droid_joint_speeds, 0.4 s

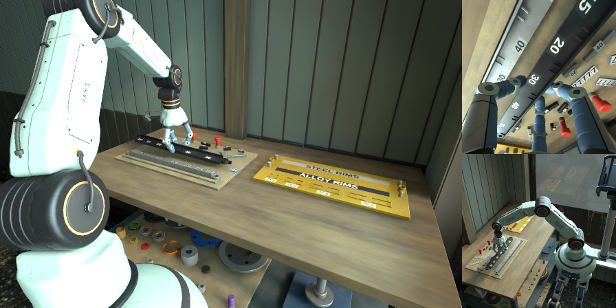R joints 72 29 91 12 52 7, 164 -530 56, 1 -9 -100, 9 -99 9, 30, tips 0 -32 147, 10 12 144, -17 12 143. Torso joints 166. Base. Camera -440 166 414, 44 -81 -40, -88 -48 0

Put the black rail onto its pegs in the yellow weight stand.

[0.01, -0.04, -0.03, -0.01, 0.07, 0.01, 0.90, 0.000, 0.000, 0.000, 0.008, -0.008, 0.000, 0.000, 0.000, 0.000, 0.000, 0.000, 0.000, 0.000]
